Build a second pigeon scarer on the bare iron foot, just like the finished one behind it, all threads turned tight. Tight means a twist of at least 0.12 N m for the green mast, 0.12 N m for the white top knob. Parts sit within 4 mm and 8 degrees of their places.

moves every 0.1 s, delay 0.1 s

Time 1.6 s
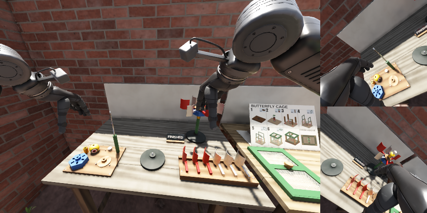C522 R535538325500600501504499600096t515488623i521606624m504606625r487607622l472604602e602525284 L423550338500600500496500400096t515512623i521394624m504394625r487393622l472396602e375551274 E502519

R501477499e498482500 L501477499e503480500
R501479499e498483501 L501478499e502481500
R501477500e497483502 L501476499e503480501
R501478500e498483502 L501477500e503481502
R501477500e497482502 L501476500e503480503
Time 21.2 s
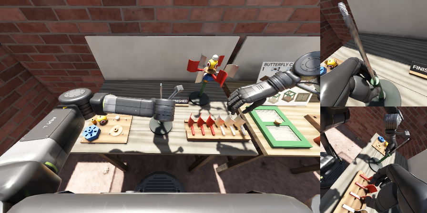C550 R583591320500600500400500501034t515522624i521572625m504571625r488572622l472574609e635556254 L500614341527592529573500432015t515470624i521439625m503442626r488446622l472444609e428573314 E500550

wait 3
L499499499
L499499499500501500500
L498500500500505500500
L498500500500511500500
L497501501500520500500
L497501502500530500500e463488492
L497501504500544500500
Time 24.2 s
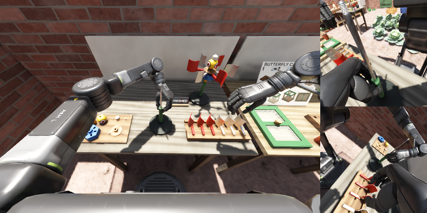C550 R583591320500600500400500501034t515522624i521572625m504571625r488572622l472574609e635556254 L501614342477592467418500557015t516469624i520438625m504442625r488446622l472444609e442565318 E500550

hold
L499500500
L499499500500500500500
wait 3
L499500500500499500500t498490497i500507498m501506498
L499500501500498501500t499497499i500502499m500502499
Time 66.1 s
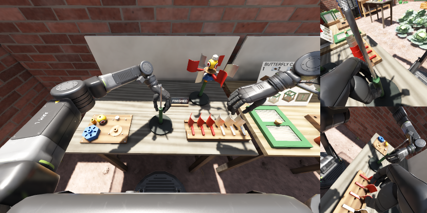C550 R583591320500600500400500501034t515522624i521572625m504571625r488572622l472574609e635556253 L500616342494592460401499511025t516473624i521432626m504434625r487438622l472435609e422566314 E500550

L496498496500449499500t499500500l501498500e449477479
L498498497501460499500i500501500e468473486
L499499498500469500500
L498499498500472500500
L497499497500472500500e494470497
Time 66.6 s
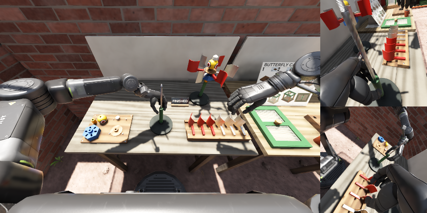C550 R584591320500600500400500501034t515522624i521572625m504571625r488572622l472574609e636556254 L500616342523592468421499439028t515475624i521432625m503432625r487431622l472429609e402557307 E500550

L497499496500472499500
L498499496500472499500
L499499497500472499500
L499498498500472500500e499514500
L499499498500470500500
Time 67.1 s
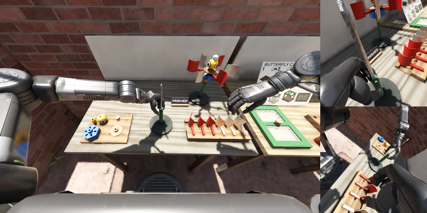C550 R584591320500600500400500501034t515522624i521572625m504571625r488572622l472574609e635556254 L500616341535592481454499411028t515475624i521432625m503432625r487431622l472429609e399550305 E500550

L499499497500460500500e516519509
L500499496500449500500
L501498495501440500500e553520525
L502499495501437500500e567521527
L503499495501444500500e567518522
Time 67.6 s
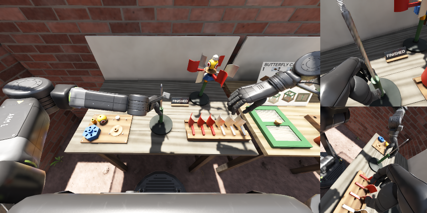C550 R584591320500600500400500501034t515522624i521572625m504571625r488572622l472574609e636556254 L500616341539592507521499402028t515475624i521432625m503432625r487431622l472429609e408559310 E500550

L502499496500457500500
L500499497500475501500
L498500498500489501500
hold
hold
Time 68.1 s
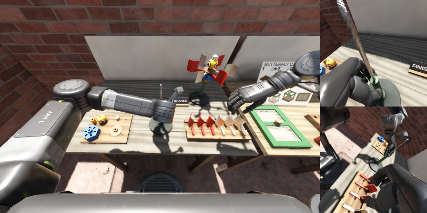C550 R583591320500600500400500501034t515522624i521572625m504571625r488572622l472574609e635556254 L500615340527592529573500432028t515475624i521432625m504432625r487431622l472429609e428565316 E500550

hold
L500499499500501500500t500496500i500505500m500505500r500506500l500505500
L500499500500502500500
L499499500500503500500t500496500i500505500m500505500r500506500l500505500
L498499500500504500500t500496500i500501500m500505500r500506500l500505500
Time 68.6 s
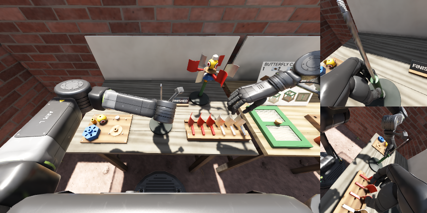C550 R584590320500600500400500501034t515522624i521572625m504571625r488572622l472574609e635556254 L500615340528592529573500431022t515472624i521435626m504436625r487436622l472433609e428565316 E500550

L498499499500506499500m500505500r500506500l500505500
L498499499500508499500t500501500m500505500l500505500
L498500500500514500500t500497499i500503499m501501499l500504500
L498500501500523500500t500490497i500507498m501502498
L498500502500540500500t500487497i500507498e454484487
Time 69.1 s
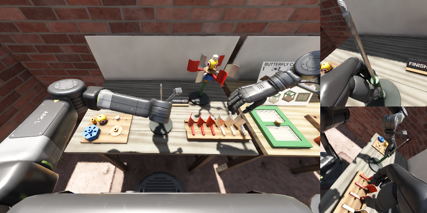C550 R584590320500600500400500501034t515522624i521572625m504571625r488572622l472574609e635556254 L500615340531592526564500423018t516471624i521436625m504440626r487443622l472440609e424564315 E500550

L497499503499554500500t500488497i500507498
L497499503500560500500t501490497m500503499e441478475
L498500503499559500500t501488496i500508498m500504499
L499499503500550499500t501486496e474473486
L500499502500537499500i499510497m500505498e491471495
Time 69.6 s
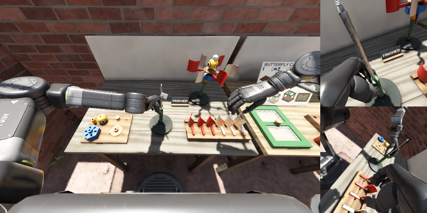C550 R584591320500600500400500501034t515522624i521572625m504571625r488572622l472574609e636556254 L500616341539592495491499400015t516468624i521437625m504439625r487443622l472441609e402556307 E500550

L500499501500528499500t501486496
L500499501500524500500i499511497m500506498r500501500l500501500
L500499501500524499500m501506498
L500499501500524500500i500510497
L500499501500525500500t501488496i500509497m501505498e503518503
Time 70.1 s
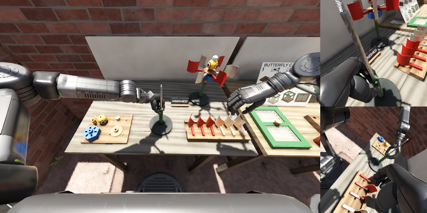C550 R584592320500600500400500501034t515522624i521572625m504571625r488572622l472574609e635556254 L500616341533592477444499417015t516468624i521437625m503439625r487444622l472442609e401545306 E500550

L501499501500527500500t500490497i499507498m500504499e498540501
L500499500500528499500i499507498e502550502
L500499500500528499500t501487496i499508498e510544504
L501499500500533500500t501489497i500507498
L502499500500543500500
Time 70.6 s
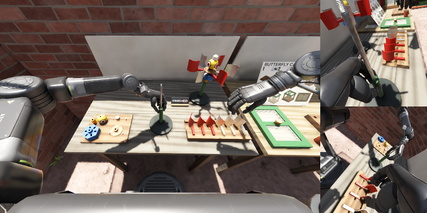C550 R584590320500600500400500501034t515522624i521572625m504571625r488572622l472574609e636556254 L500616341520592465415499447015t516469624i521437626m504440625r487444622l472442609e403558307 E500550

L503499500501553500500t500489497i500508498
L503499499500560499500
L503499498500561499500t500487496i499509497m501504498e581500520
L503499497500553500500t501485495i499510497m501505498
L501498497501540500500t501484495
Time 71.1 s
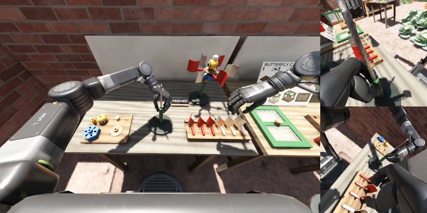C550 R584591320500600500400500501034t515522624i521572625m504571625r488572622l472574609e635556254 L501616341490591461403500526015t516468624i521437626m504440625r487444622l472442609e429566316 E500550

L499498497501523500500
L498498498
hold
hold
Lt502485495
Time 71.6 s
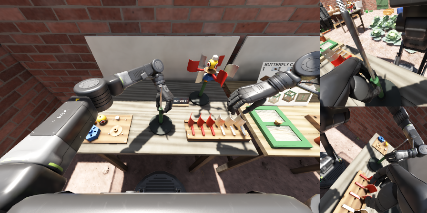C550 R583591320500600500400500501034t515522624i521572625m504571625r488572622l472574609e635556253 L501616341477592467419501559015t515469624i521438626m504440625r487444622l472442609e443565317 E500550

L498499499501499501500t501493498i500504499m500502499
L498499499501497501500t500501500i500499500m500499500
L498499499501496501500r500499500l500499500
L498499499500493501500t500501500i500498500m500498500r500498500l500498500
L497499500500485501500t500502500i500498500m500498500r500497500l500497500
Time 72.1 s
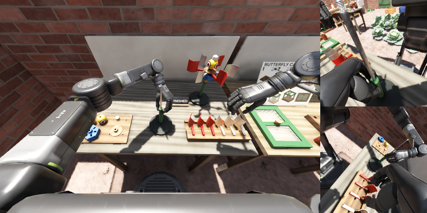C550 R583591320500600500400500501034t515522624i521572625m504571625r488572622l472574609e635556253 L501616341478592467417500556018t515471624i521436626m504439625r487444622l472442609e442565317 E500550

L496500500500474500500t500503500i500497500m500496500r500496500l500496500e462500497
L495500500500461500500t501505500i500496500m500494500r500491500l500492500
L495499500500450500500t500503500r500491500l500491500
L494499499500444500500t500501500r500492500l500492500
L495498498501444500500e434489477
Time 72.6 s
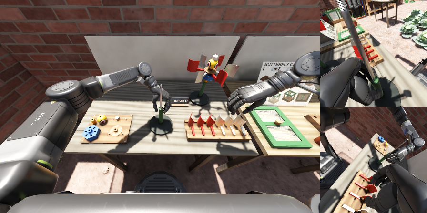C550 R583591320500600500400500501034t515522624i521572625m504571625r488572622l472574609e635556254 L500616341497591460400499505028t515475624i521432626m504432625r487433622l472432609e424565315 E500550

L496499497501449499500e448478480
L497498498501456499500e465469486
L497499498500461499500
L498498498500465499500
L498498496500468499500e491480494
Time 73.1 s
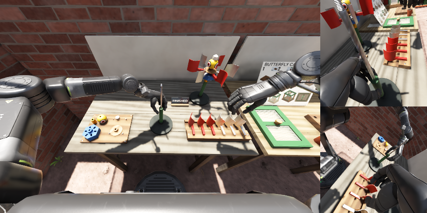C550 R584590320500600500400500501034t515522624i521572625m504571625r488572622l472574609e635556254 L500616341525592469424499436028t515475624i521432626m504432625r487431622l472429609e402555307 E500550

L498499496499470499500e493501495
L498500497499469500500e491524494
L498500497500462500500e495545494
L498499497501454500500
L498498498501447500500
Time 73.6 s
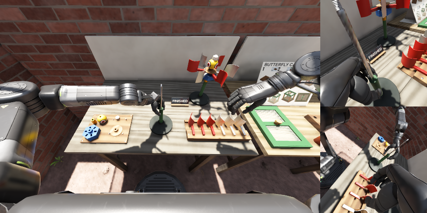C550 R584591320500600500400500501034t515522624i521572625m504571625r488572622l472574609e636556254 L500616340537592485467498406028t515475624i521432626m504432625r487431622l472429609e398558304 E500550

L500497497501444500500
L501498497501449500500
L501498497501458500500e545513518
L499499498500474500500
L498499499500487500500
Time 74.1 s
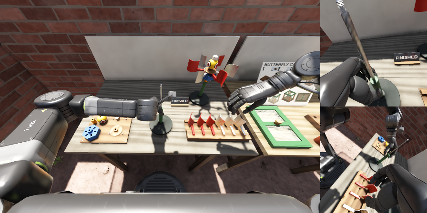C550 R584591320500600500400500501034t515522624i521572625m504571625r488572622l472574609e635556254 L500615340537591517542500409028t515475624i521432626m504432625r487431622l472429609e412572310 E500550

Le506497503
hold
hold
hold
L500500499500502501500t500495500i500506500m500505500r500505500l501505500
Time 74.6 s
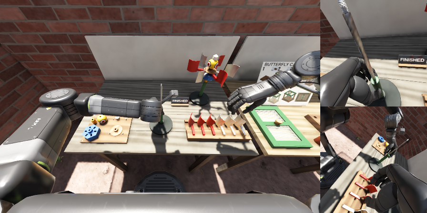C550 R584590320500600500400500501034t515522624i521572625m504571625r488572622l472574609e635556254 L500615340536591519548500412028t515475624i521432626m504432625r487431622l472429609e416571312 E500550

Lr500506500
L498500499500503500500t500495500i500507500m500505500r500506500l500505500
L498499499500504500500t500496500i500507500m500505500r500506500l500505500
L498499499500506500500t500499500i500501499m500505500r500506500l500505500
L499499499500508500500t500501500m500506500r500505500l500506500
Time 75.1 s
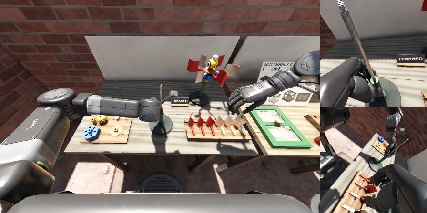C550 R584590320500600500400500501034t515522624i521572625m504571625r488572622l472574609e635556254 L500615340536592517544500410017t515470625i522438627m504439626r487439622l472436609e415571311 E500550

L499499500500515500500t500495499i499507498m500501499r500506499l500507500
L499499500500523500500t500490497i499510498
L499500501499537500500t501487496i499510498m500501498r500503500e463486485
L499500502499547500500t501489497
L498500503499550499500i500511497m500503499e468475485
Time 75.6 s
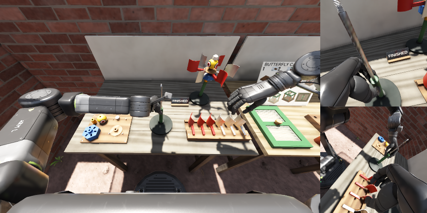C550 R584591320500600500400500501034t515522624i521572625m504571625r488572622l472574609e635556254 L500616341539592502508499400015t515469624i521438626m504439625r487446622l472444609e406568308 E500550

L499500502500546499500t501488497m500504499e480469492
L499499502500541499500t501487496i499512496
L500499502500537499500
L500499502500533500500
L500499502500532500500
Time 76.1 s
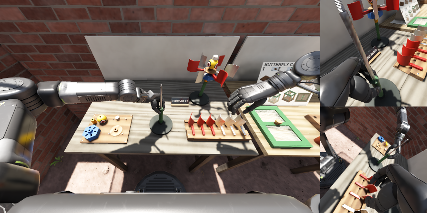C550 R584591320500600500400500501034t515522624i521572625m504571625r488572622l472574609e635556254 L500616341532592476443499418015t515469624i521438626m503440625r487446622l472444609e398556304 E500550

L500499502500534500500e511525505
L500500501500539499500
L501499501500544499500
L502499501500550500500
L503499501500555500500
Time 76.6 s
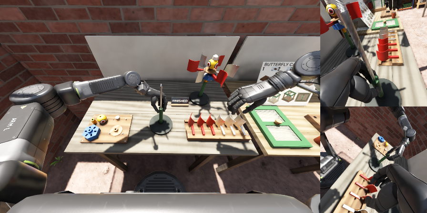C550 R584590320500600500400500501034t515522624i521572625m504571625r488572622l472574609e635556254 L500616342514592462407499464015t515469624i521438626m504440625r487446622l472444609e405564308 E500550

L503499500500557500500e571503523
L502499499500557500500
L501498498500550500500t497486496m501501500
L500499497500540500500
L499498497500523501500
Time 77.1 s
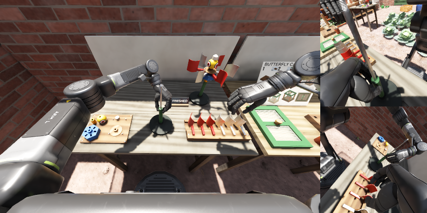C550 R583591320500600500400500501034t515522624i521572625m504571625r488572622l472574609e635556254 L501616342482592464411500546015t519469624i521438626m504441625r487446622l472444609e435566317 E500550

L498499498500511501500t495487496i500513496m500501499
hold
hold
L498499499
Lt498494498i500507498
L498499499501498500500t501500500i499500500m500501500
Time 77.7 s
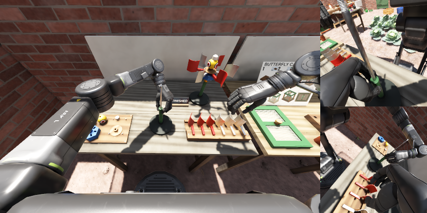C550 R583590320500600500400500501034t515522624i521572625m504571625r488572622l472574609e635556254 L501616342476591467419500559015t517468624i521437626m504440625r487446622l472444609e444566317 E500550

L498499499501497500500t500501500i500499500m500499500r500499500l500499500
L498499499500496500500t500502500i500498500m500498500r500498500l500498500
L498499499500490500500t500502500i500499500m500497500r500497500l500497500
L498499500500480500500t500503500i500498500m500497500r500496500l500496500e472500498
L496499500500469500500t499504500i500495499m500494500r500491500l500493500
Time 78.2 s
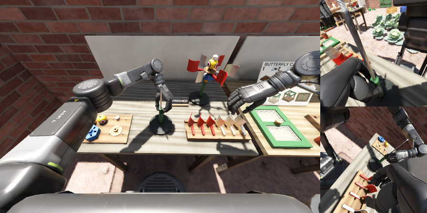C550 R583591320500600500400500501034t515522624i521572625m504571625r488572622l472574609e635556254 L501616342478592466416500554020t517471624i521435626m504437625r487444622l472442609e441566317 E500550

L495499500500460500500i500497499r500491500l500492500
L495499499500455500500t499502500r500490500l500492500e439504486
L495499499500452499500t499501500r500494500l500493500e438498482
L496499498500455499500r500497500
L496499498500460499500
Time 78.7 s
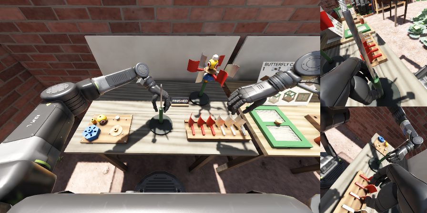C550 R584590320500600500400500501034t515522624i521572625m504571625r488572622l472574609e635556254 L500616342501592460400499495028t516474624i521431626m504431625r487432622l472431609e417567313 E500550

L498498498500471499500
L499498499500484499500
hold
hold
hold
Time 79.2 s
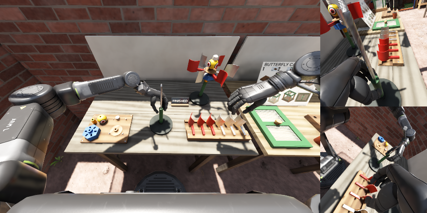C550 R584591320500600500400500501034t515522624i521572625m504571625r488572622l472574609e636556254 L500616342518591464410500456028t516475624i521431626m504431625r487431622l472429609e405564308 E500550

hold
hold
L498499498
L498499498
hold
hold
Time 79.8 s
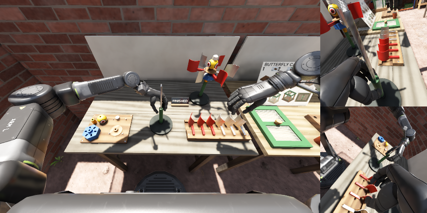C550 R584591320500600500400500501034t515522624i521572625m504571625r488572622l472574609e635556254 L500616341518591464410500456028t516475624i521431626m504431625r487431622l472429609e404564307 E500550

Lt499497500i500503500m500502500r500503500l500503500
L500499499t499495500i500506500m500505500r500506500l500505500
Lt500495500l500505500
Lt500496500i500506500m500505500r500506500l500506500
L499499499500501500500t500496500i500501500m500505500r500506500l500506500
Lt500501500m500505500r500506500l500506500
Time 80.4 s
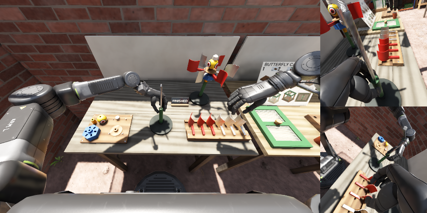C550 R584591320500600500400500501034t515522624i521572625m504571625r488572622l472574609e635556254 L500616341518591464410500456018t515470624i521436626m504437625r487438622l472436609e405564307 E500550

L499499499500501500500i500500499m500505500
L499499499500502500500t501494498i500506498m500501499r500503500l501503500
L499499498500504500500t502483495i499511497m501503498
L499499498500507500500t502478493i499513496m501504497
L500499499500513500500t502480494m501505498
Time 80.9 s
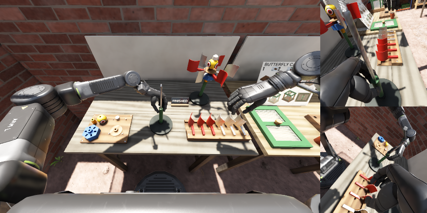C550 R584591320500600500400500501034t515522624i521572625m504571625r488572622l472574609e635556254 L500616341516591463409500460015t515468624i521437625m504439625r487444622l473442609e405564308 E500550

L501499499500518500500t501482494
L501499499500522500500t501481493i499514495m500507497
L501498498500522500500t500478491i499516495e524501510
L500498498500518500500t499475490i500517495
L500498498500512500500t498473489i500517494
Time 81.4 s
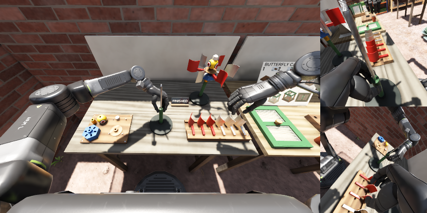C550 R584591320500600500400500501034t515522624i521572625m504571625r488572622l472574609e635556253 L500616341505592460401500488014t518468624i520437625m503440624r487444622l473442609e413567311 E500550

L499498498500508500500m501506498
L499498498500508500500
L499498498500508500500
L499499499500499500500
Lt497474489i500518493
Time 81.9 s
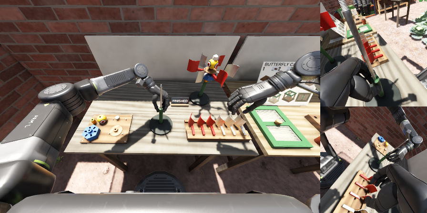C550 R584591320500600500400500501034t515522624i521572625m504571625r488572622l472574609e635556253 L500616342500592460400500501014t518467624i520436626m503440625r487444622l473442609e418567313 E500550

hold
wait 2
L499499499500500500500t497481493i499513496m501505498
Lt499494498i500504499m500501499
Lt500501500i500499500m500499500r500499500l500499500
L499498499500499500500t500501500i500499500m500498500r500498500l500498500
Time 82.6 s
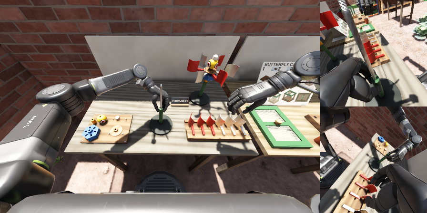C550 R584591320500600500400500501034t515522624i521572625m504571625r488572622l472574609e635556254 L500616342502592460400500496015t518468624i521436626m504440625r487444622l473442609e417567312 E500550

L499498500500498500500t500502500i500498500m500497500r500497500l500497500
L498498502500496500500t500502500i500498500m500497500r500497500l500497500
L497496507500493500500t499506500i500494500m500494501r500492500l500492500
L495493514500490500500t498511500i500490500m500489501r500489500l500488500
L492489525500488500500t498512500i500489500m500487501r500484500l499484500
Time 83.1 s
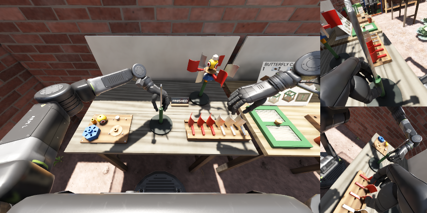C550 R584591320500600500400500501034t515522624i521572625m504571625r488572622l472574609e635556254 L500615344504592460401500490026t517473625i521431626m504434625r487438622l473435610e416567312 E500550

L487488532500487500500i500494500m500491500r500487500l500488500
L471490530500485500500e487491497
L454495521500483500500
L438501507499481500500
L432505496499480499500
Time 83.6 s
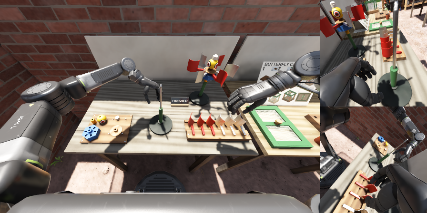C550 R583591320500600500400500501034t515522624i521572625m504571625r488572622l472574609e635556253 L488611356513592462406500467046t516483625i521422626m504423626r487423622l473421610e410564310 E500550

L430508489499479499500e439500458
L431508488499479499500e445498456
L431509489498479499500e451496454
L431509489498479499500
L431509489499479499500
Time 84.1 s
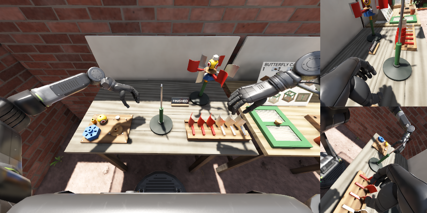C550 R584590320500600500400500501034t515522624i521572625m504571625r488572622l472574609e636556254 L457615352527590467422500437046t516484625i521422626m504423626r487422622l473421610e385564292 E500550

L431509488499479499500
L430508489499478499500
L431509489499478499500
L432509489499479499500e481492458
L432509489499479499500e484489459
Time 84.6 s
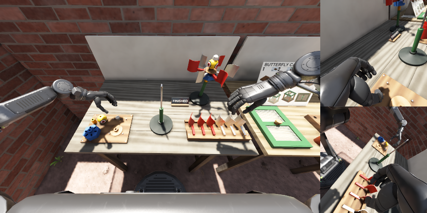C550 R584590320500600500400500501034t515522624i521572625m504571625r488572622l472574609e636556254 L426620348539589477449500414046t516484625i521422626m504423626r487422622l473421610e370563269 E500550

L431509489499479499500
L435511489499480499500
L446520490499483499500
L461529493500488500500
L479532497500494500500
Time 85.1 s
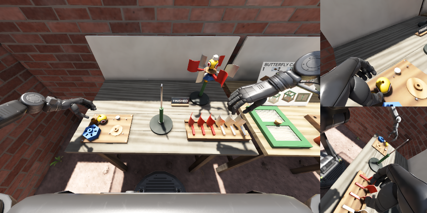C550 R584590320500600500400500501034t515522624i521572625m504571625r488572622l472574609e636556254 L397626343546588489478500402046t516484625i521422626m504423625r487422622l473421610e364559253 E500550

L492527500
L500516501
hold
hold
hold
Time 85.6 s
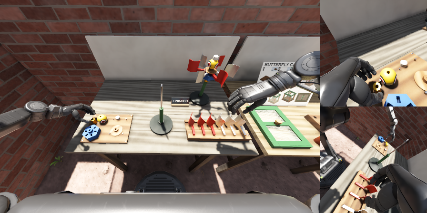C550 R584590320500600500400500501034t515522624i521572625m504571625r488572622l472574609e636556254 L393635343546588491481500402046t516484625i521422626m504423625r487422622l473421610e365562254 E500550

hold
hold
L502499501
hold
hold
L501499500
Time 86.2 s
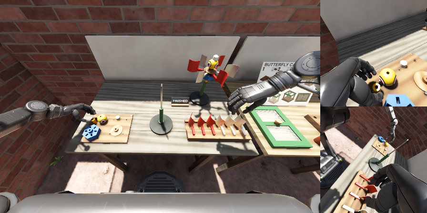C550 R584590320500600500400500501034t515522624i521572625m504571625r488572622l472574609e636556254 L394635343546588491481500402046t516484625i521422626m504423625r487422622l473421610e365562254 E500550

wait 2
L501507500t499494500i500505500m500505500r500505500l500502500
L501515499t499493500i500506500l500503500
L501521499500499500500i500506500m500505500r500506500
L500520499t500495500i500507500m500506500r500506500l500503500
L500515500t500496500i500507500m500505500r500506500l500503500
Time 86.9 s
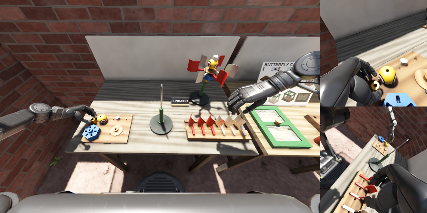C550 R584590320500600500400500501034t515522624i521572625m504571625r488572622l472574609e636556254 L394640343546588491481500402035t515478625i521428626m504428625r487428622l473423610e365563255 E500550

L500510500t500496500i500507500m500506500r500506500l500503500
Lt500495500i500507500m500506500r500506500l500504500
Lt500495500i500507500m500506500r500506500l500504500
Lt500500499i500507500m500506500r500506500l500504500
Lt500498499i500503499m500501499r500507500l500506500
